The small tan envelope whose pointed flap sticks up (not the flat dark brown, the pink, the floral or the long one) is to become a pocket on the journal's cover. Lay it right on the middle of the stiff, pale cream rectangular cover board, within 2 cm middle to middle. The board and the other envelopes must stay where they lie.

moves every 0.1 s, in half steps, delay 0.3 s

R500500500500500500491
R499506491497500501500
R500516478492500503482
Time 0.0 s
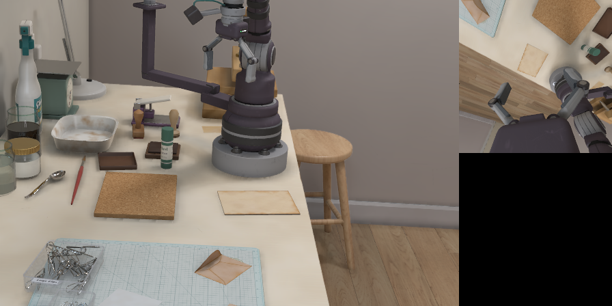C521 R506592593500600500425500566092e518550639

R498534456485498505500
R497552434477498508482
R497568412471498512500
R498578400466498514487
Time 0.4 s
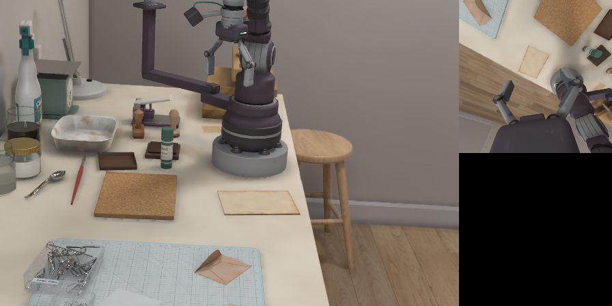C521 R506594590499600497425501566075e518550638

R496584393464498515500
R495588390462496515485
R496590388460496514500
R498590389459496516486
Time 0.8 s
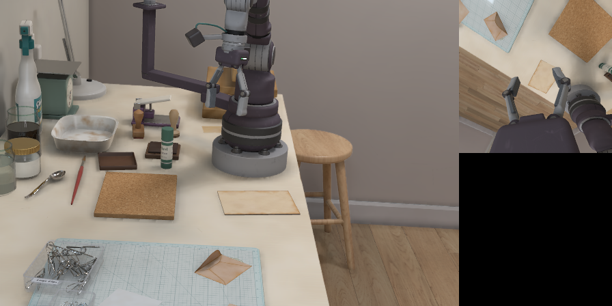C521 R505606576492598481424507565056e518553631

R497590391459496516500
R496592393459496516500
R498594398462496515500
R498592404462498513500
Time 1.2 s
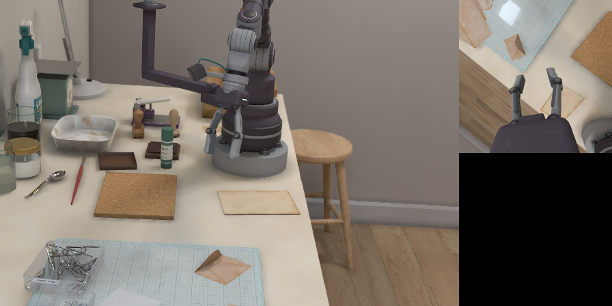C521 R505620558485591461422513561038e519560621

R497582421467498512500
R498566441475498509500
R500546463483498506500
R499526480
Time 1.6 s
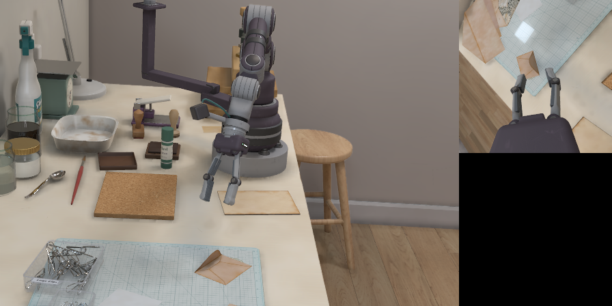C521 R504634543479580444420519557038e519573611

hold
R499504497497500501500
hold
R500500500
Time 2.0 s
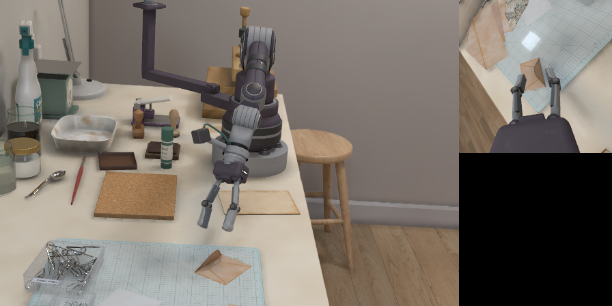C521 R504640539478575438419521555038e520580608

hold
R499508497
R499520493
R495538485
R493550480500500500462
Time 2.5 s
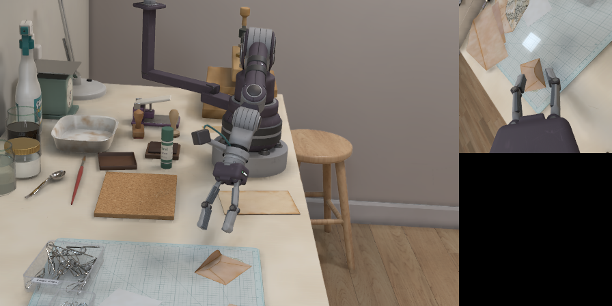C521 R504640538477575438419521555038e520580608

R493552480
R493546484
R496532490
hold
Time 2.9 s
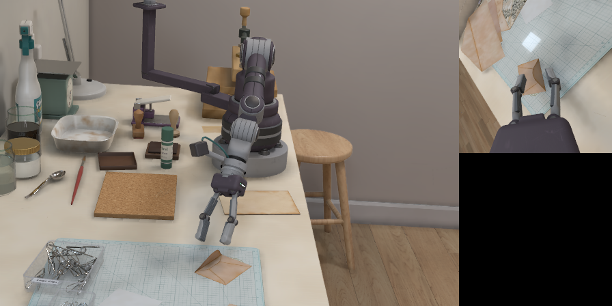C521 R503647536477575438419521555034e519588606

hold
hold
hold
R500498500
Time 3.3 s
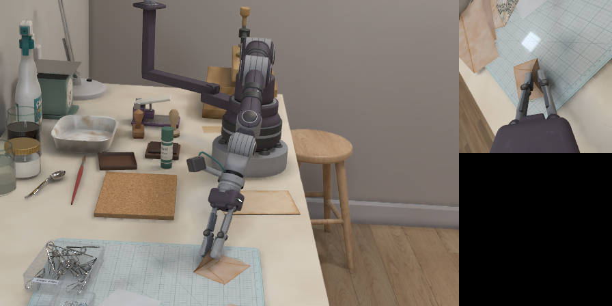C521 R503651534477575438419521555002e519593606

R500490500
R501478503
R502462505
R503450508
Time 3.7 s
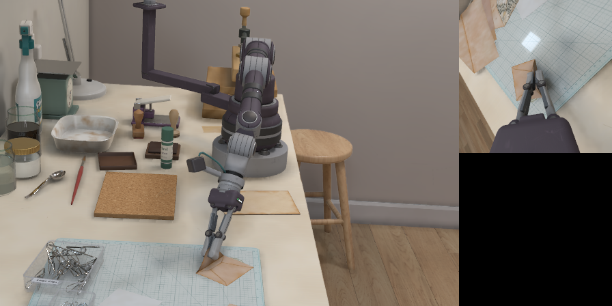C521 R503651534477575438419521555001e519593606

R504452512
R505462515
R504476510
hold
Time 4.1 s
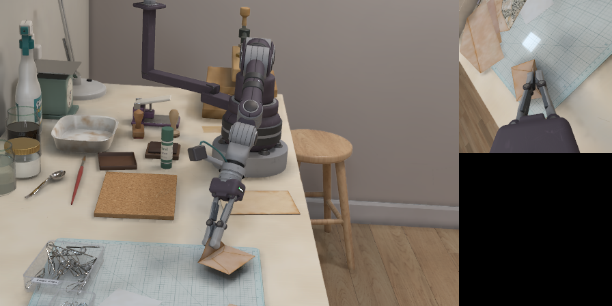C521 R503644536477575438419521555001e519586606

hold
hold
hold
R504500517502506501500
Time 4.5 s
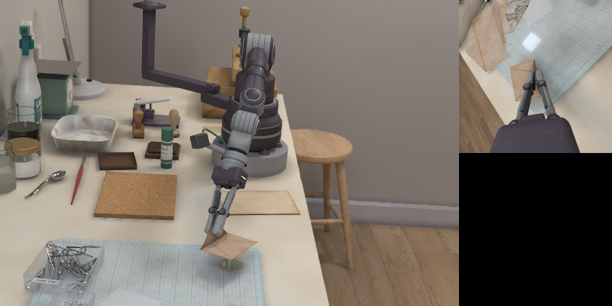C521 R504641537477575438419521555001e520582607

R511500537505514504500
R520500567509524506500
R530502592514534508500
R536502612515540510500
R539502622517546511500
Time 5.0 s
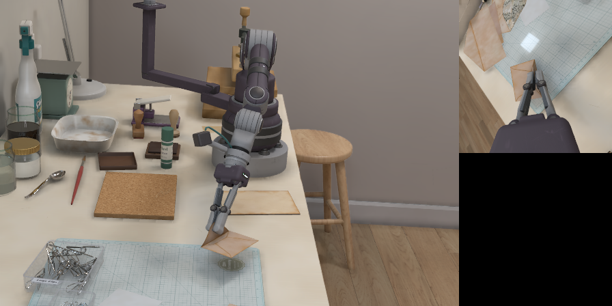C521 R505641541473576441422519560001e522579609

R539502628519548512500
R539502628519548512500
R538500630519548512500
R540500629519548512500e531492515
